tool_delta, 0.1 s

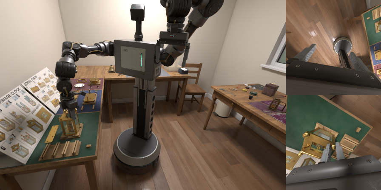R -394 496 646, 1 100 1, 79 0 -61, 17. L 129 133 598, 0 100 0, -89 0 46, 110. Base. Camera 647, 2 46 89, 100 -5 0

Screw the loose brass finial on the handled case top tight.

R500500500500500509511 L500500500 B500500500
